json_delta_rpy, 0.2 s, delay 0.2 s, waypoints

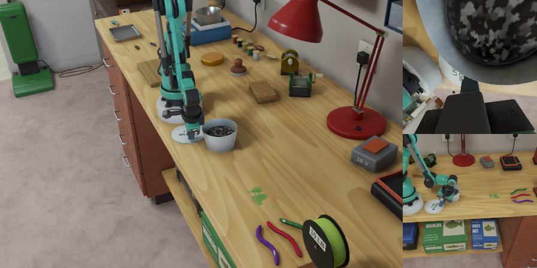R 63 -164 903, -15 39 -91, 29 -86 -42, 0. Camera 303 -1251 1632, -16 82 -55, 99 14 -7

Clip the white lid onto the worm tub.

{"arm": {"position": {"x": -0.2, "y": -0.6, "z": -5.9}, "rotation": {"roll": -0.1, "pitch": 0.0, "yaw": -0.1}}}
